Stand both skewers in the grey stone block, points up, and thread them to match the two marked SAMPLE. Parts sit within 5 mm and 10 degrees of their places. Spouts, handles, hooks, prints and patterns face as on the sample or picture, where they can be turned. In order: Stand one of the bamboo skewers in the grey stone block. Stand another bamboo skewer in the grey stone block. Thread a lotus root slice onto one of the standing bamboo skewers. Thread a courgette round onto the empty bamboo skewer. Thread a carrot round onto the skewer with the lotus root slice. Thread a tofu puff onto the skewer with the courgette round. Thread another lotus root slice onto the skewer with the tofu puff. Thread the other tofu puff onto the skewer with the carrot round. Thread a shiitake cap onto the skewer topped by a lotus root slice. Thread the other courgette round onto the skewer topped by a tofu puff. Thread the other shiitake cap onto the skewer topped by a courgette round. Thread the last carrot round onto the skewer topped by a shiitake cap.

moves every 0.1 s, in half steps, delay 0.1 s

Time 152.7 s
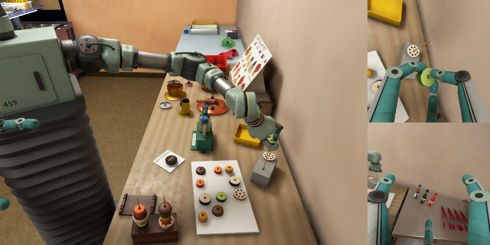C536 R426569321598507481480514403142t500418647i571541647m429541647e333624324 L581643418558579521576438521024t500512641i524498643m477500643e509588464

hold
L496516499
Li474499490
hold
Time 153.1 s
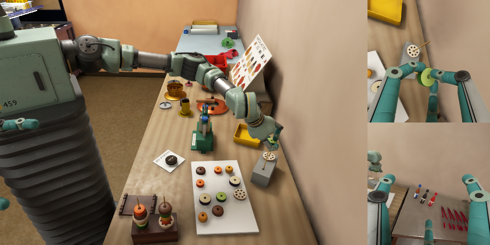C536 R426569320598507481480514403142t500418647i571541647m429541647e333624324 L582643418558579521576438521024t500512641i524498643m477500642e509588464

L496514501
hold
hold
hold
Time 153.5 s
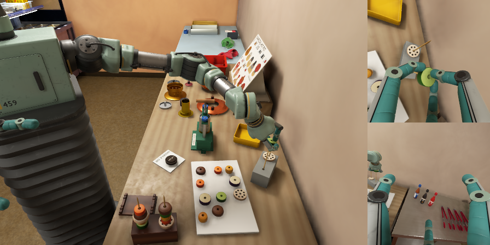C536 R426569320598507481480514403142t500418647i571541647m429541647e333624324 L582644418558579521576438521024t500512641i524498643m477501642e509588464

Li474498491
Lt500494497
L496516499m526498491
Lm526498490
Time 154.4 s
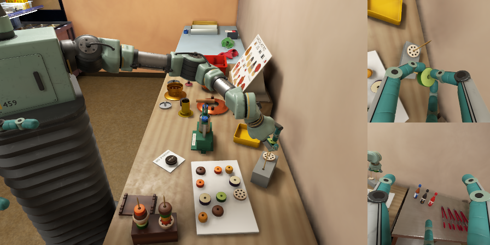C536 R426569320598507481480514403142t500418647i571541647m429541647e333624324 L581644418558578521576438521023t500512641i524498643m477500643e509588464

hold
Lm526497490
L496518499i476502490m524500490
hold
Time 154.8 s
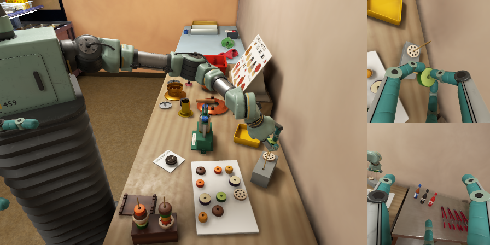C536 R426569320598507481480514403142t500418647i571541647m429541647e333624324 L582644418558578521576438521023t500512641i524498643m477500642e509588464

hold
hold
Lm524499491
Lt500494497
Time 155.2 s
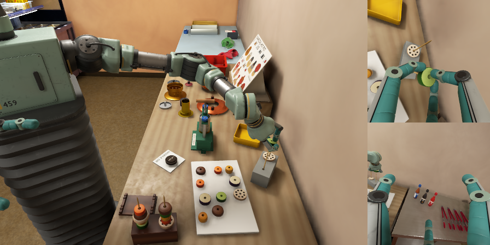C536 R426569320598507481480514403142t500418647i571541647m429541647e333624324 L582644418558578521576438521024t500513641i524499642m477501642e509588464

hold
Li475500491
hold
hold
L496516501
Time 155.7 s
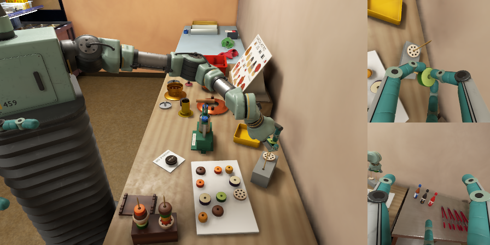C536 R426569320598507481480514403142t500418647i571541647m429541647e333624324 L582644418558579521576438521024t500513641i524499642m477501642e509588464

hold
hold
hold
L496518499
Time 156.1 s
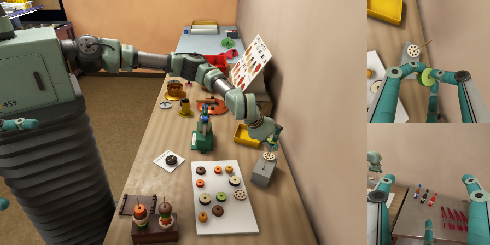C536 R426569320598507481480514403142t500418647i571541647m429541647e333624324 L581644418558578521576438521024t500513641i524499642m477501642e509588464

hold
hold
Li476501491m524500491
L498518502
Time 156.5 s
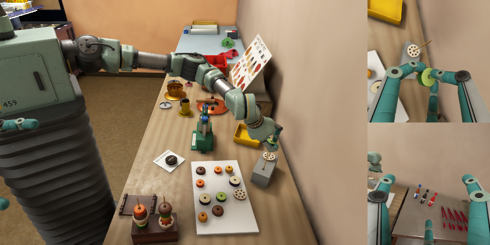C536 R426569320598507481480514403142t500418647i571541647m429541647e333624324 L581645418558578521576438521024t500513641i524499642m477501642e509588464

L498518502
hold
hold
L496518501
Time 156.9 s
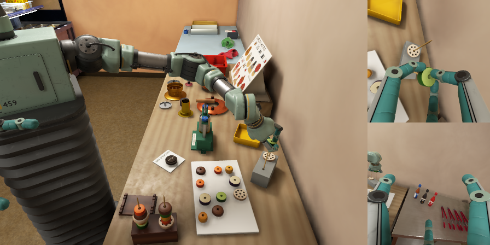C536 R426569320598507481480514403142t500418647i571541647m429541647e333624324 L582645418558578521576438521024t500513641i524499642m477502642e509589464

hold
hold
hold
L496518499
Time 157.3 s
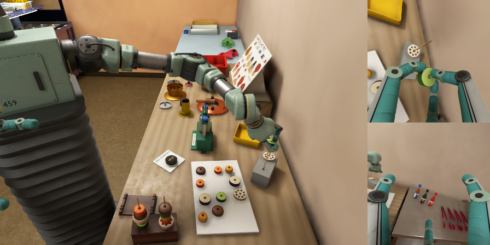C536 R426569320598507481480514403142t500418647i571541647m429541647e333624324 L581645418558578521576438521024t500513641i524499642m477502642e509589464

hold
hold
hold
hold
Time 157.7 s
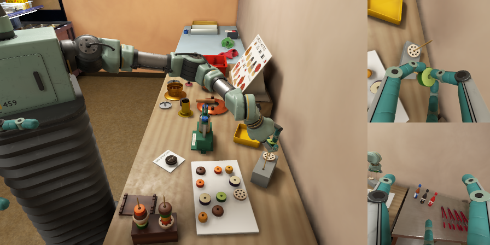C536 R426569320598507481480514403142t500418647i571541647m429541647e333624324 L581645418558578521576438521024t500513641i524499642m477502642e509589464

L498518502
hold
hold
hold
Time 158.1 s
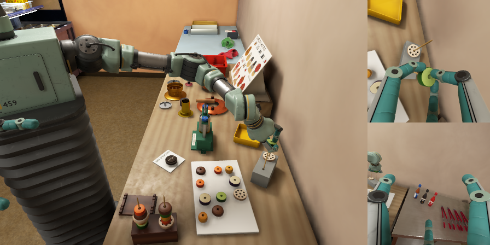C536 R426569320598507481480514403142t500418647i571541647m429541647e333624324 L582645418558578521576438521024t500513641i524499642m477502642e509589464

hold
L496518499
hold
hold
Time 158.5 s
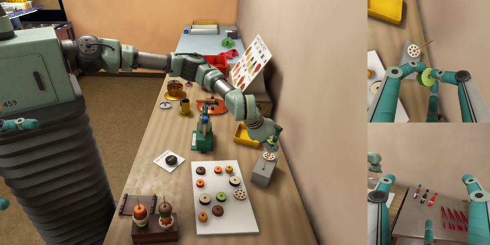C536 R426569320598507481480514403142t500418647i571541647m429541647e333624324 L582645418558578521576438521024t500513641i524499642m477502642e509589464

hold
hold
hold
hold
L496518501
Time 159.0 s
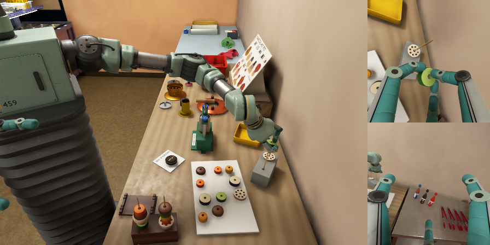C536 R426569320598507481480514403142t500418647i571541647m429541647e333624324 L582646418558578521576438521024t500513641i524499642m477502642e509589464

hold
hold
L496518499
hold
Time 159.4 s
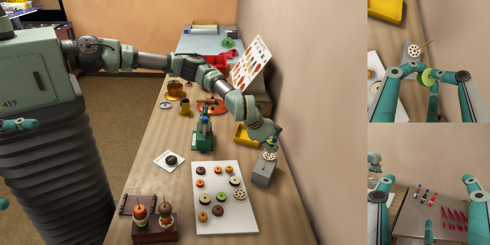C536 R426569320598507481480514403142t500418647i571541647m429541647e333624324 L581646418558578521576438521024t500513641i524499642m477502642e509589464

hold
hold
L496518499
L496520499
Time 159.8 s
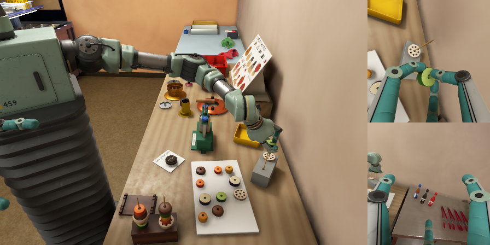C536 R426569320598507481480514403142t500418647i571541647m429541647e333624324 L581646418558578521576438521024t500513641i524499642m477502642e509589464

L496524499
L496526499
L496530499
L496532499
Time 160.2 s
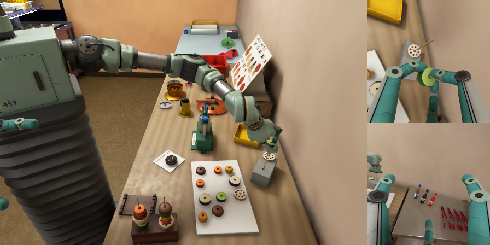C536 R426569320598507481480514403142t500418647i571541647m429541647e333624324 L582647418559578522575438521024t500513641i524500642m477502642e509589464

L496536499
L496538499
L496540499503500505500
L496544499
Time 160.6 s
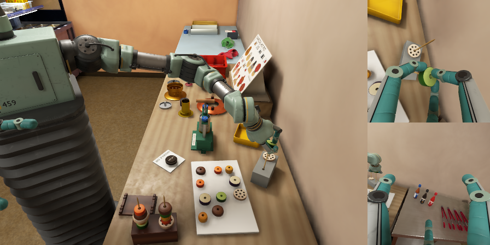C536 R425569320598507481480514403142t500418647i571541647m429541647e333624324 L581647418559578522575437521025t500514641i524501641m477503642e509590464

L496546497505502507500
L498546498505502507500
L498548500507502507500
L498552500507500507500
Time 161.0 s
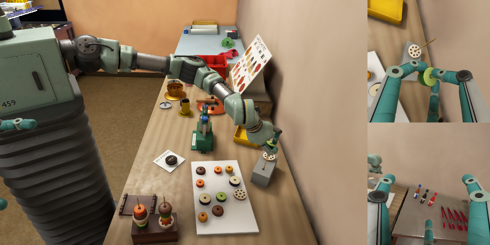C536 R425569320598507481480514403142t500418647i571541647m429541647e333624324 L581648418559577524575437520026t500515641i524502641m477504642e509591462

L498556500507500507500
L498558500506502509500
L498560500506502509500
L498562500
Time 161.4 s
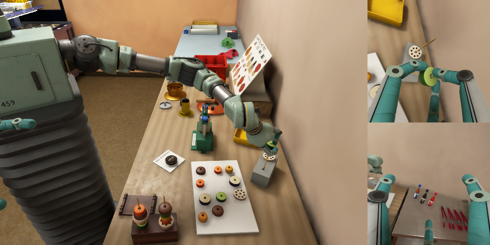C536 R425569320598507481480514403142t500418647i571541647m429541647e333624324 L581649418559576527575436518027t500517642i524503641m477505641e509592460

L498564500
L500566500502502511500
hold
hold
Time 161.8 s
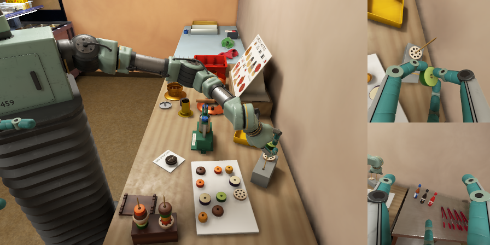C536 R424569320598507481480514403142t500418647i571541647m429541647e333624324 L581650418559575528575435516028t500518641i524503641m477507640e509593459

hold
hold
L500556500498500510500
L500550500497502507500
L500542502495502507500
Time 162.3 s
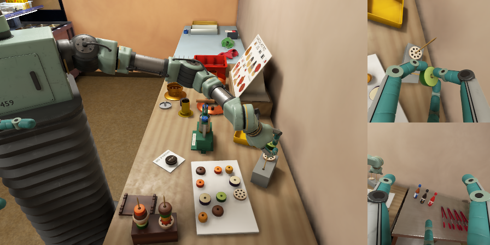C536 R424569320598507481480514403142t500418647i571541647m429541647e334624324 L581650418560575528574435516029t500518641i525503641m477507640e509593458

L500534502495502507500
L498528502495502505500
L498522502495500505500
L498516502495500503500
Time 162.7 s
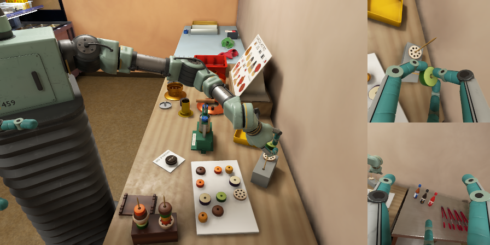C536 R425569320598507481480514403142t500418647i571541647m429541647e333624324 L581649418560576526574435517028t500517642i525503641m477506641e509592460

L498512502495500503500
L498510502496502501500
L498506502496502501500
L498504502496502501500
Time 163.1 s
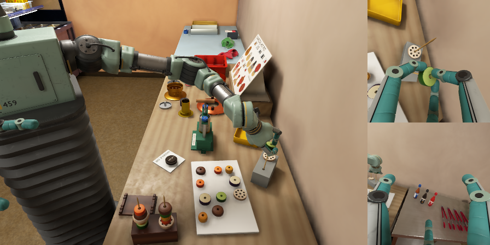C536 R426569320598507481480514403142t500418647i571541647m429541647e333624324 L581649418560576524574435519025t500514641i524501642m478503642e509591462

L496502501i475500491
L496502501t500494497m525499490
L496502501498500500500
Li475501490m525500489
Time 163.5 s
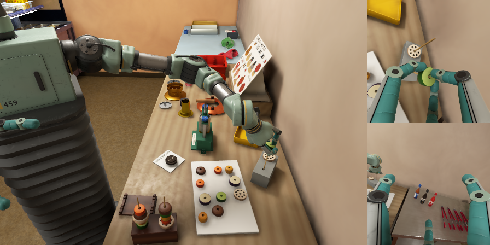C536 R426569321598507481480514403142t500418647i571541647m429541647e333624324 L581648418560576523574436519024t500513641i524500643m477502643e509590463

hold
hold
L498494502t500496498i482505492m517504492
L502484502t500499499i493500498m507500498
L504476503t500501500i501500500m500499500
